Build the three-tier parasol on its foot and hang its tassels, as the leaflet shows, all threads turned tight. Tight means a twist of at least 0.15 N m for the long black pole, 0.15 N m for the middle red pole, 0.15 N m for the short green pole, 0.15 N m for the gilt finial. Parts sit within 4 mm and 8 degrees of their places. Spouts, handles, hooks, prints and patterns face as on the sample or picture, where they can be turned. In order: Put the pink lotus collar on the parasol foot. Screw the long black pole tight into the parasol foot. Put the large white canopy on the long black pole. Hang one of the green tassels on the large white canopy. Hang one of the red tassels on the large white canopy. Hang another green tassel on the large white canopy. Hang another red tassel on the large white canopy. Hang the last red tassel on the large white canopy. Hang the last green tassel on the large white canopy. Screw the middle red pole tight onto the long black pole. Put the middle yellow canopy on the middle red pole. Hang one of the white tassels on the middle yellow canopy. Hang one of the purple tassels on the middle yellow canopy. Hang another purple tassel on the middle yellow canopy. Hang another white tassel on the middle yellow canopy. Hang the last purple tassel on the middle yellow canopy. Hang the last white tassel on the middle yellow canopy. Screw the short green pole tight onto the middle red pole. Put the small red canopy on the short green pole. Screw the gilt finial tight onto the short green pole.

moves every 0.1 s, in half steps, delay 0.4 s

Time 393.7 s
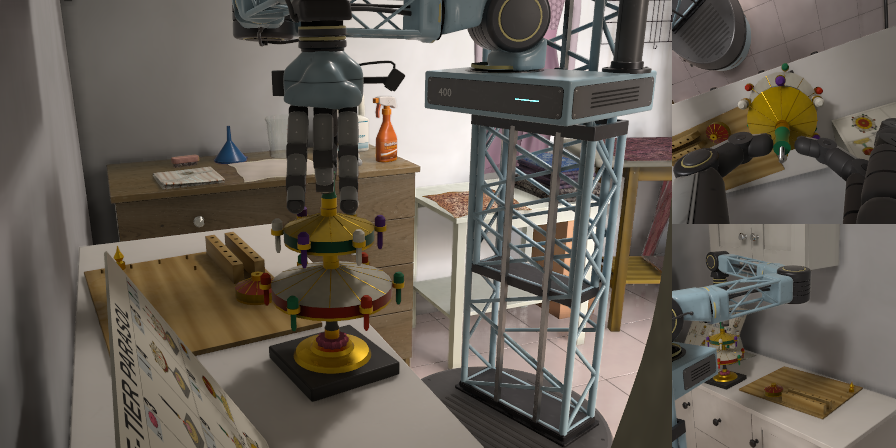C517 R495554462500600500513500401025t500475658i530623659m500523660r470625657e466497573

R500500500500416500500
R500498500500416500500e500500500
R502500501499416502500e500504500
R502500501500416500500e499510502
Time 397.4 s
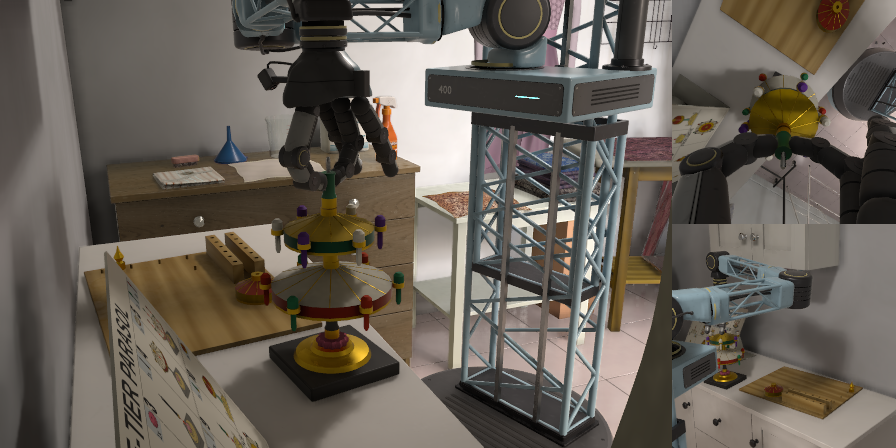C517 R495554463500600500564500577012t500481657i530611668m500516660r470614665e465501574

R500500496500584500500i500495503r500492504
R499500493500584500500i500495503r500494503e502496492
R498500495500584500500i500496502r500495502e502498492
R498500495501584498500
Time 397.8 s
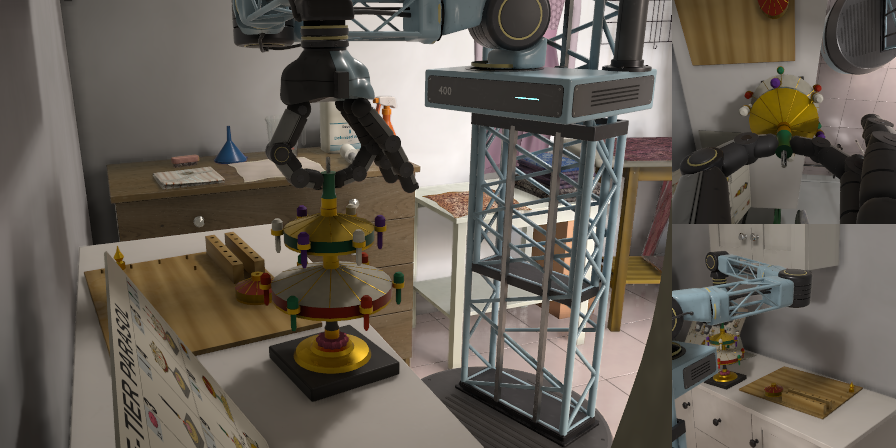C517 R495554463500600500596500528012t500481657i530607671m500516660r470604672e465500574

R496500495501586498500i500498501r500497501e501496498
R497500496501586498500i500497501e500498496
R497500496501584498500e501502494
R496500495500584500500i500497501
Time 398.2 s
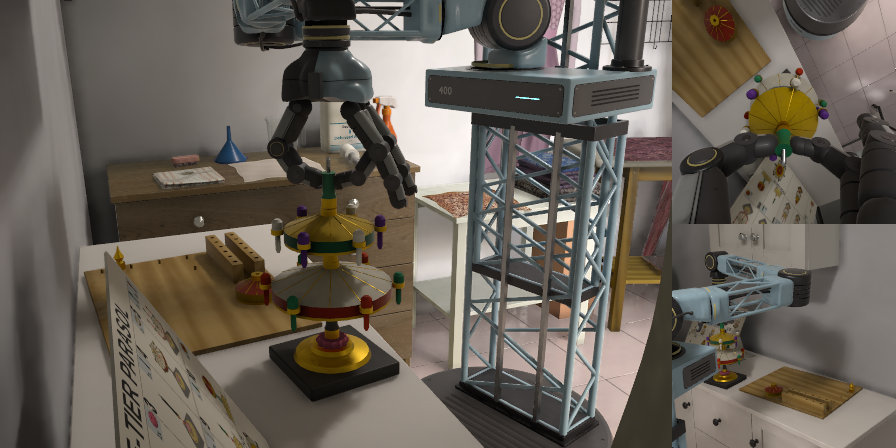C517 R495554463499600500595500469012t500481657i530602674m500516660r470597675e466499574

R498504499500584500500i500496501e501494498
R498502499500584500500e501496498
R498502499501584498500e500504500
R498500499501584498500
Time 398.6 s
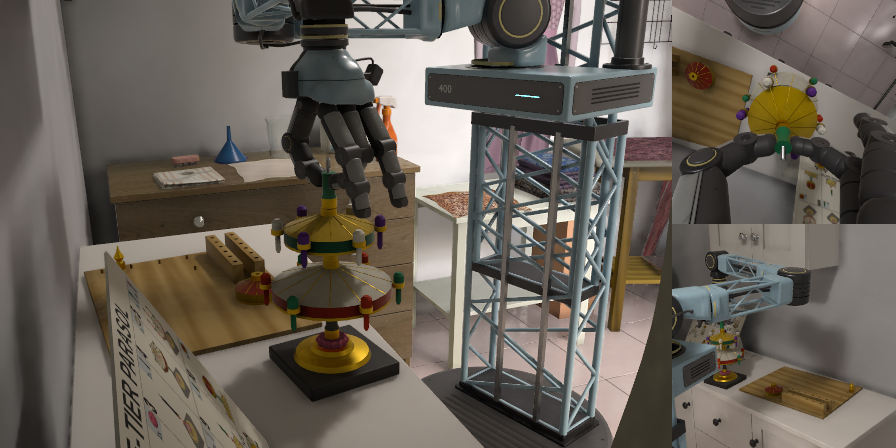C517 R495554462500600500561500421012t500480658i530598675m500515659r470595676e466498573

R498502499500584500500e500498500
R496500498500584500500
R496502498500584500500t500505498m500494498e500500500
R498500499500586500500
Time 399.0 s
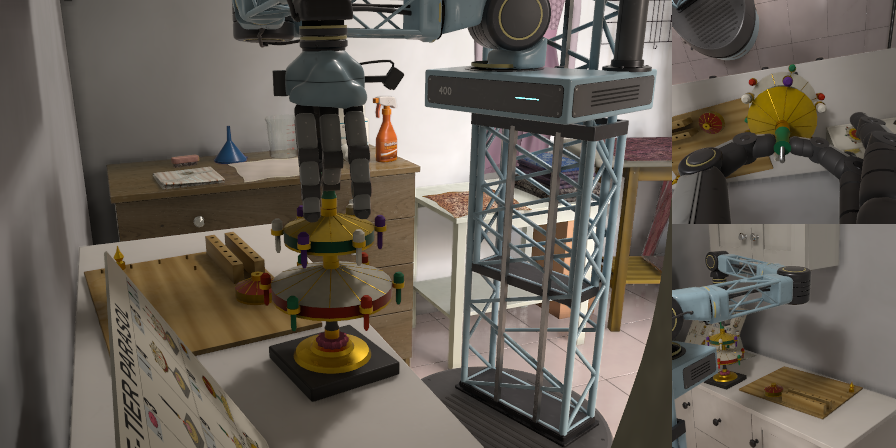C517 R495554462500600500506500400012t500480658i530595676m500514659r470595676e466497573

R498502499501586498500e500498500
R498502499501584498500e500498500
R498502499500584500500e500500500
R499502497500584500500
